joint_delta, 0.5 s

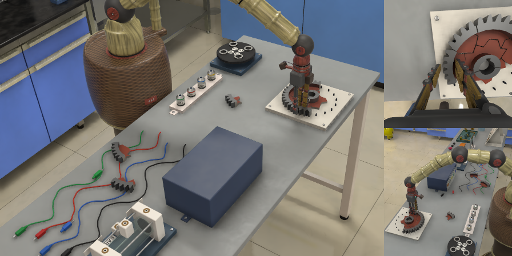R joints -34 54 20 54 0 52 15, 667 431 49, 0 0 -100, -33 94 0, 41. Torso joints 403. Base. Camera 1888 -788 1304, -68 40 -62, 55 83 -7

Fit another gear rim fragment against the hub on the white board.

R509438515551500497491525 B500500500
